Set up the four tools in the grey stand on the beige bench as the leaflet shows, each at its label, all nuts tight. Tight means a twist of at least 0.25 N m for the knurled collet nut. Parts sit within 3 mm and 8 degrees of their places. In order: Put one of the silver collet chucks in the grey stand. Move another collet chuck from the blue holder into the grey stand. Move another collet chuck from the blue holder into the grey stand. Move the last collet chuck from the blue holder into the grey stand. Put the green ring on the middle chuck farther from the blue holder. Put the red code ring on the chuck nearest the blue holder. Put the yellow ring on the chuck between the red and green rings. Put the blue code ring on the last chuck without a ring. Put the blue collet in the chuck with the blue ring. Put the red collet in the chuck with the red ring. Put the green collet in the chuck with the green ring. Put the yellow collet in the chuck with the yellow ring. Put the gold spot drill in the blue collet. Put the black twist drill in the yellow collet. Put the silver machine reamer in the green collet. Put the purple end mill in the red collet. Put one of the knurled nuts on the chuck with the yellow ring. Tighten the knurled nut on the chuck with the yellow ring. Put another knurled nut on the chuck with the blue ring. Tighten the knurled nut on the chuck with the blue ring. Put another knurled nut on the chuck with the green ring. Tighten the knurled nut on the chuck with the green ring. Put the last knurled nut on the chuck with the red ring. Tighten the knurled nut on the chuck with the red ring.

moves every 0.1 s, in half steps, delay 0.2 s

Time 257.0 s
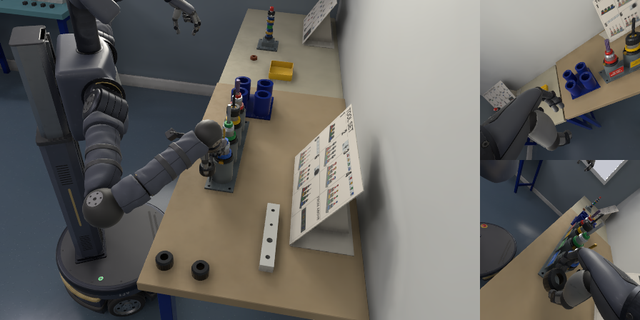C541 R496697478500600499501501600042t515518624i524575625m507576626r490541557l478541551e445671407 L464663637500600500400500495046t515484624i524423625m506422625r490460566l479461559e374646673

R525416552500472500500
R525418552500470500500
R524428551500470500500
R522460547502470499500
R518496538502470499500
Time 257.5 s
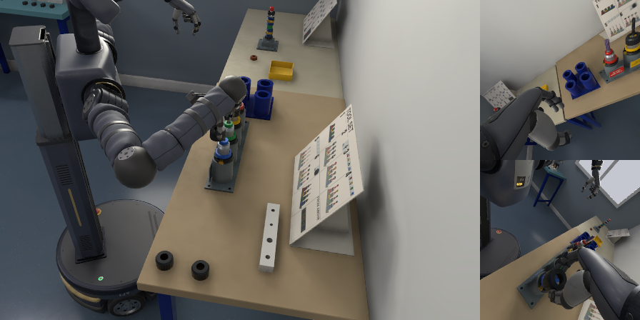C541 R504673494500600499471501596042t515518624i524575625m507576626r490542556l478541551e463646417 L464663638500600500400500495046t515484624i524423625m506422625r490460566l479461559e374646673

R511530521500476500500
R504548507500484500500e511502508
R500536500500492500500
hold
hold
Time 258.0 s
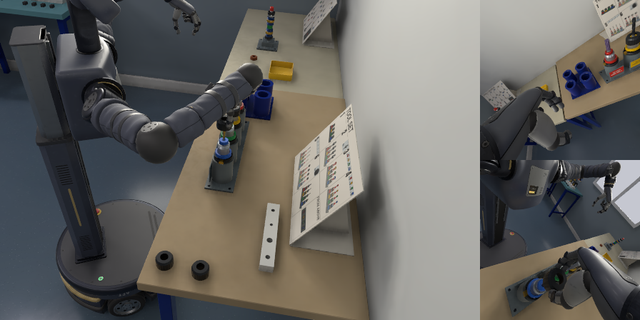C541 R507679500500600500453500588042t515518624i524575625m507576626r490542556l478541551e469642423 L464663637500600500400500495046t515484624i524423625m506422625r490460566l479461559e375646673

hold
R500504500
R502512499
R499522498
R499528498
